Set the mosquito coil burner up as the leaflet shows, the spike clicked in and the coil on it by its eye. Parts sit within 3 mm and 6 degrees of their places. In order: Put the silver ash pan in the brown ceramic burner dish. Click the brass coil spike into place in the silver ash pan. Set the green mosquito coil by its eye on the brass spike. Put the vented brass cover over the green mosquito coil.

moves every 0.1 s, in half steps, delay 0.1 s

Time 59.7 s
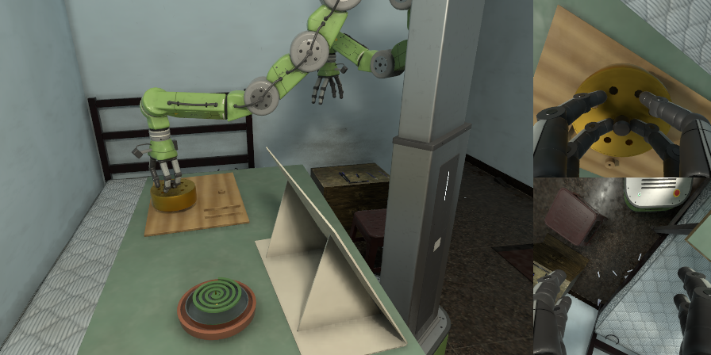C522 R563580655500600500429500430126t518426647i518574647m482574647r482426647e607540595 L417615520499600500434500576037t518527647i518474646m482484644r482516645e495549515

L509472425499484498500
L511480408499482498500
L513488398500482500500
L516490395500482500500
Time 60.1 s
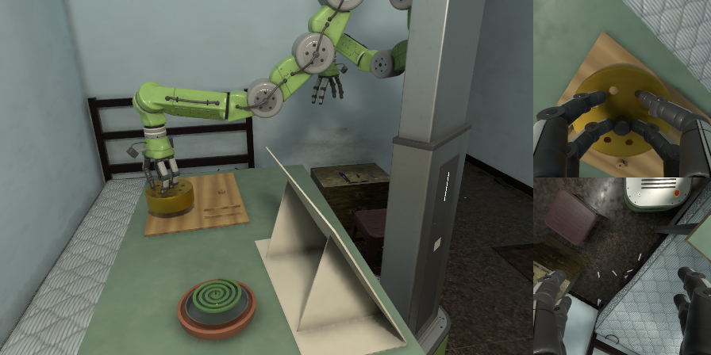C522 R563580655500600500429500430126t518426647i518574647m482574647r482426647e607540595 L419610505500600499427500568037t518527647i518474646m482484644r482516645e496549509

L519488396500482500500
L523488396500484500500
L527488399499484498500
L531490399499482498500
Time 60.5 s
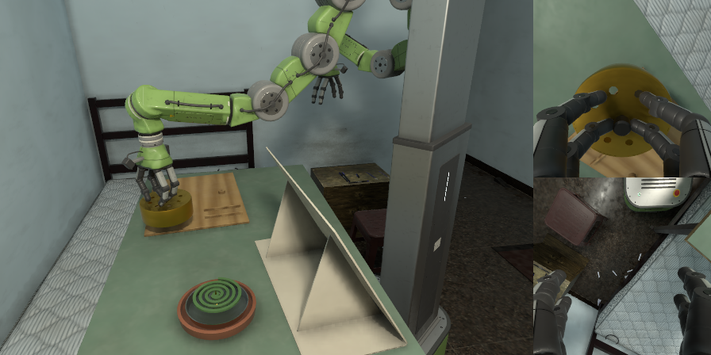C522 R563580655500600500429500430126t518426647i518574647m482574647r482426647e606540595 L422608482499600500419499558037t518527647i518474646m482484644r482516645e498549500

L533490399498482501500
L538488401498482501500
L541488402500482500500
L543490403499482498500
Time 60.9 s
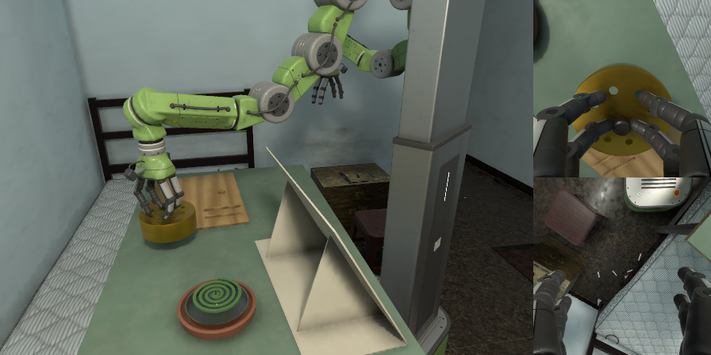C522 R563580655500600500429500430126t518426647i518574647m482574647r482426647e606540595 L431606457500600500411500545037t518527647i518474646m482484644r482516645e500548491

L546488404497482499500
L548488405498482501500
L552490408500482500500
L557490411500482500500
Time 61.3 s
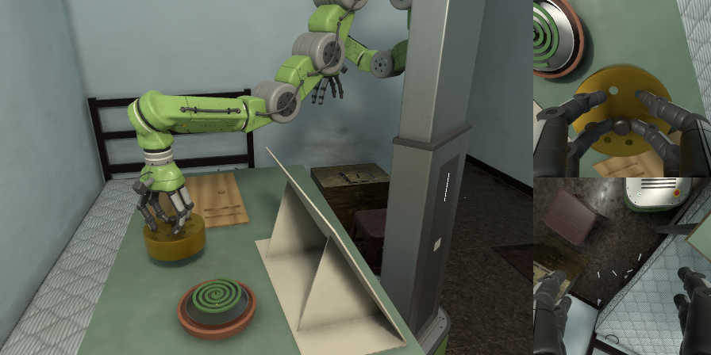C522 R563580655500600500429500430126t518426647i518574647m482574647r482426647e606540595 L441605436500600500405500532037t518527647i518474646m482484644r482516645e503546482

L560488412500484500500
L562488413499484498500
L564490417497482499500
L563490421498482501500
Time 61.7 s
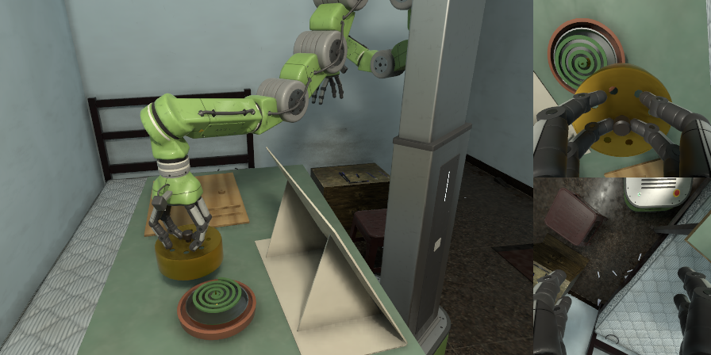C522 R563580655500600500429500430126t518426647i518574647m482574647r482426647e606540596 L453603416500600500402500519037t518527647i518474646m482484644r482516645e507544473

L562492428500482500500
L554498440500482500500
L542508455499484498500
L526514473497488499500
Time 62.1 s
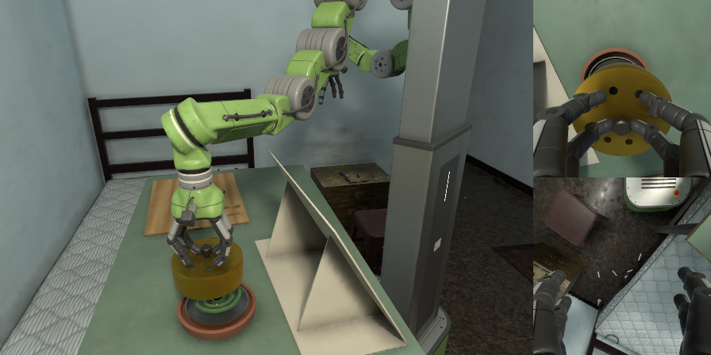C522 R563580655500600500429500430126t518426647i518574647m482574647r482426647e606540596 L466603401500600500400500505037t518527647i518474646m482484644r482516645e511541464

L511518489498492501500
L504512500
hold
hold
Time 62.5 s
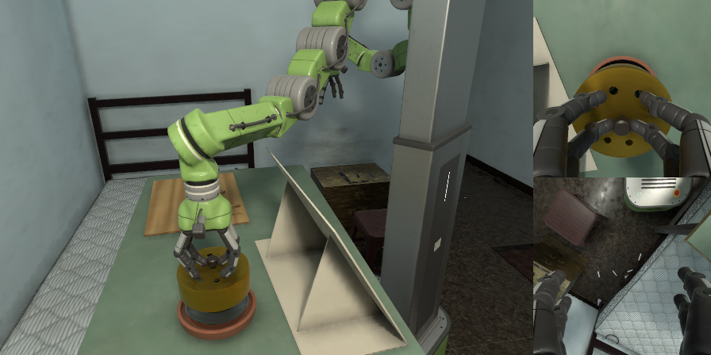C522 R563580655500600500429500430126t518426647i518574647m482574647r482426647e606540596 L468607399500600500400500500037t518527647i518474646m482484644r482516645e512540462

hold
hold
L502498499
L502502499
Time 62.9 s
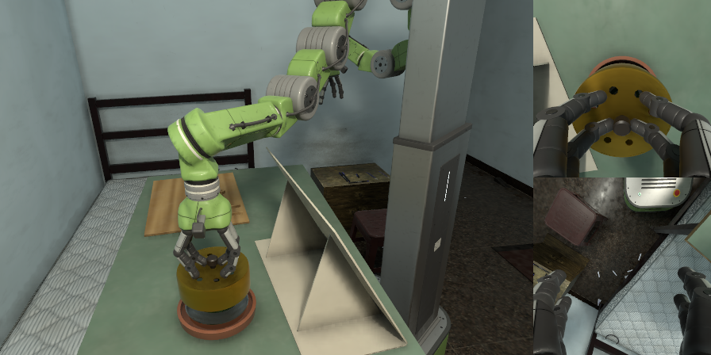C522 R563580655500600500429500430126t518426647i518574647m482574647r482426647e606540596 L468606399500600499400500501037t518527647i518474646m482484644r482516645e512541463

L503510501
L503518501
L503526501
L503530501
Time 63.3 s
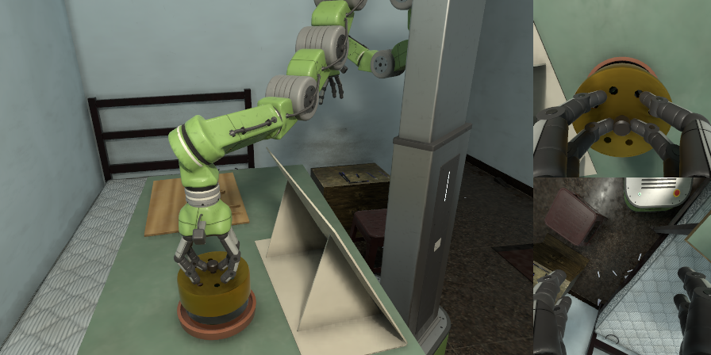C522 R563580655500600500429500430126t518426647i518574647m482574647r482426647e606540596 L468610399500600500400500501037t518527647i518474646m482484644r482516645e512541462

L503530501
L501528502
L503524501
L503516501
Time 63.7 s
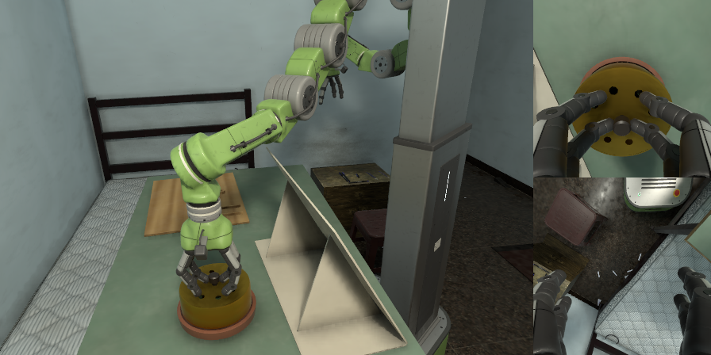C522 R563580655500600500429500430126t518426647i518574647m482574647r482426647e606540596 L468617399501600500400501501037t518527647i518474646m482484644r482516645e511540461

L503510501
L503504501
hold
hold
hold
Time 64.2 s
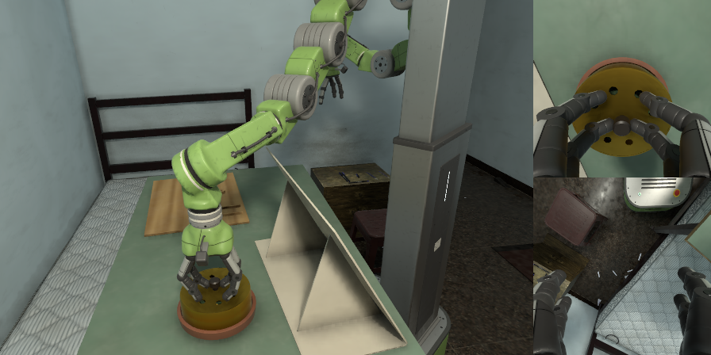C522 R563580655500600500429500430126t518426647i518574647m482574647r482426647e606540596 L468620399500600500400500501037t518527647i518474646m482484644r482516645e511540461

hold
L500500500
hold
L503500501
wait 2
L503502501m500507498r500493498
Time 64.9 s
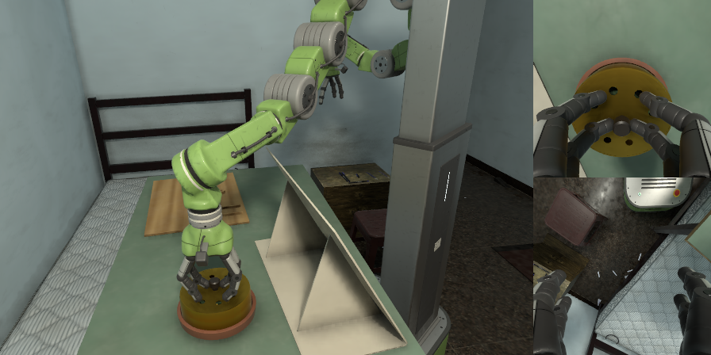C522 R563580655500600500429500430126t518426647i518574647m482574647r482426647e606540595 L468620399500600500400500501037t518527647i518474646m482484644r482516644e511540461

Lm500501500r500499500
Lt500501500i500499500m500499500r500501500
L503500501t500502500i500498500m500498500r500502500
L503490501t500503500i500497500m500498500r500502500
L501478502t500504500i500496500m500497500r500502500
L500462500t500508500i500491500m500486501r500514501
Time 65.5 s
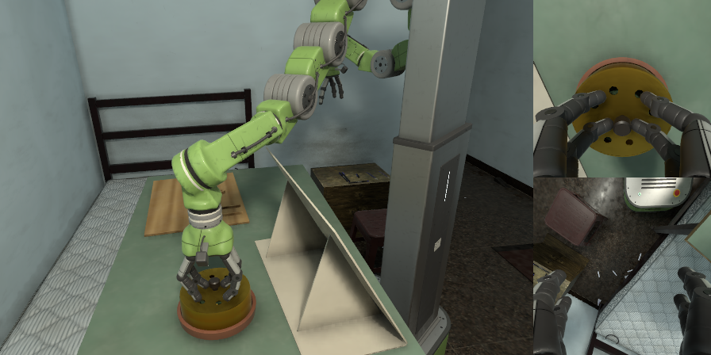C522 R563580655500600500429500430126t518426647i518574647m482574647r482426647e606540595 L468619399500600500400500500040t518529647i518473646m482482645r482519645e511540461

L501448502t500513500i500487500m500480501r500520501
L491434506t500513500i500487500m500479501r500521501
L480426510t500507500m500486501
L469424514
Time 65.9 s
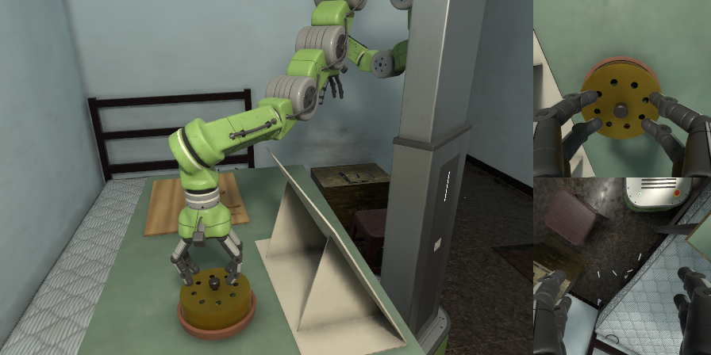C522 R563580655500600500429500430126t518426647i518574647m482574647r482426647e606540596 L467609399500600499400500501064t518541647i518461647m482465646r482536646e511541463

L460426518m500497500
L461438520
L466450518m500499500
L475462512
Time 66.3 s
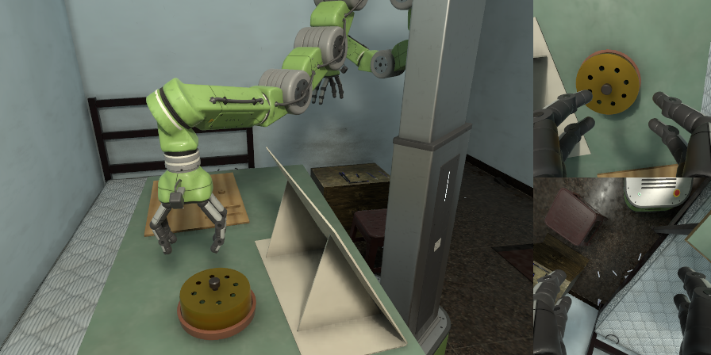C522 R563580655500600500429500430126t518426647i518574647m482574647r482426647e606540595 L459593403500600499400500501070t518543647i518457646m482458646r482542646e507537463

L484472509
L493486505
hold
Le496506495
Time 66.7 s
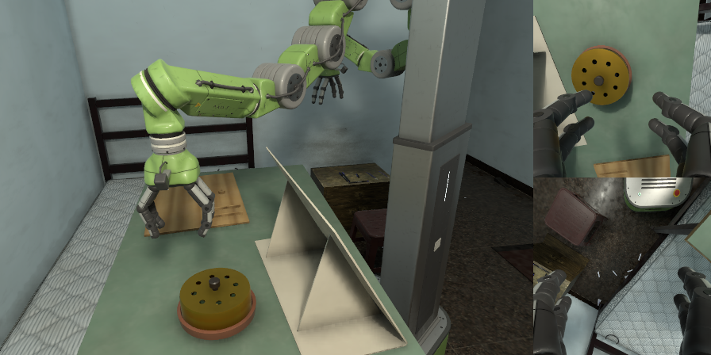C522 R563580655500600500429500430126t518426647i518574647m482574647r482426647e606540596 L454588405500600499400500501070t518543647i518457646m482457646r482542646e504534463

hold
hold
hold
hold
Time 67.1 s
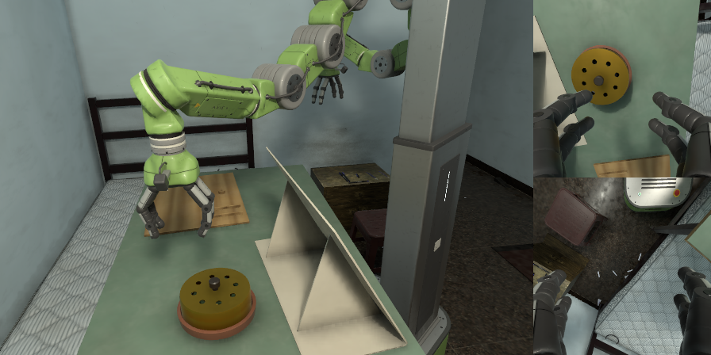C522 R563580655500600500429500430126t518426647i518574647m482574647r482426647e606540596 L454588405501600500400501501070t518543647i518457646m482457646r482542646e504534463

hold
hold
hold
hold
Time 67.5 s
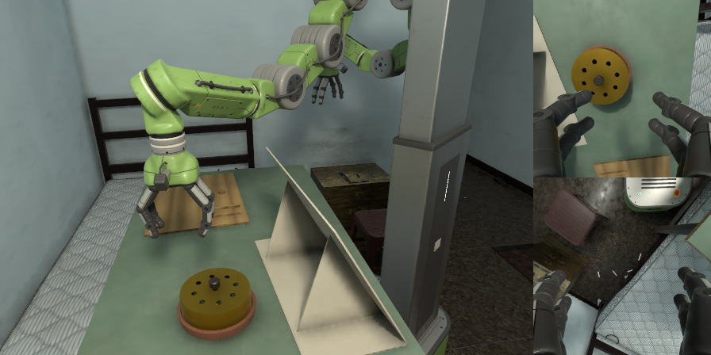C522 R563580655500600500429500430126t518426647i518574647m482574647r482426647e606540596 L454588405500600500400500501070t518543647i518457646m482457646r482542646e504534463

hold
hold
hold
hold
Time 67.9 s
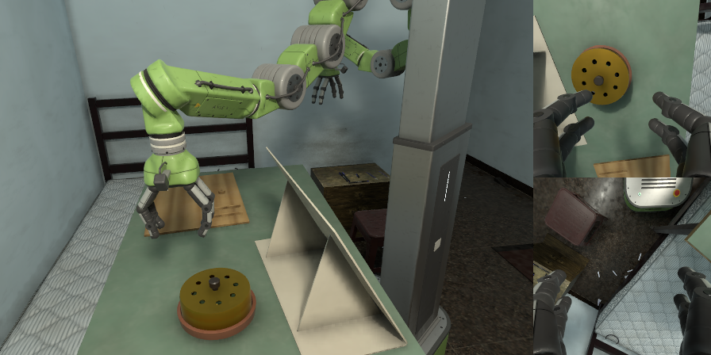C522 R563580655500600500429500430126t518426647i518574647m482574647r482426647e606540596 L454588405500600500400500501070t518543647i518457646m482457646r482542646e504534463

done
